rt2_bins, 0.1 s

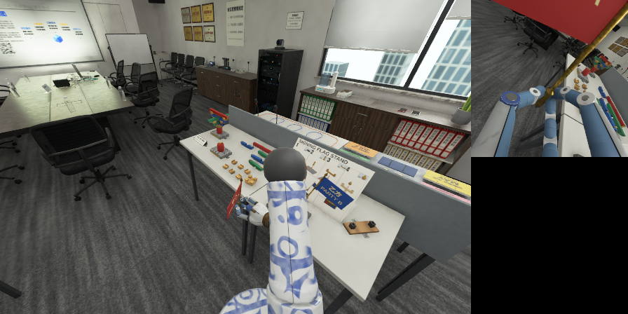R 533 -31 162, 84 47 -28, 50 -86 5, 9, tips 0 -16 147, 9 6 144, -8 7 144. Base. Camera 25 128 799, 79 -21 -58, -26 -97 0

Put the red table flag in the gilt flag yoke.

0 137 124 133 126 128 108 255 128 128 128 128 128 128 128 128 128 128 128 128
